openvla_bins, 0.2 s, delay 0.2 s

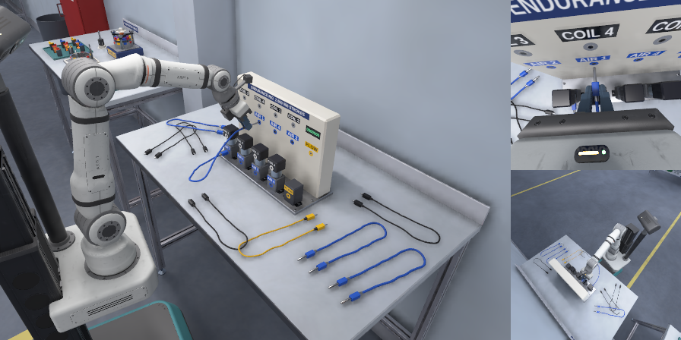R -30 -155 1304, 39 53 76, 62 46 -64, 13. Base. Camera 811, 0 -81 -58

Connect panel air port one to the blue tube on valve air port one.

137 124 134 128 128 128 0 128 128 128
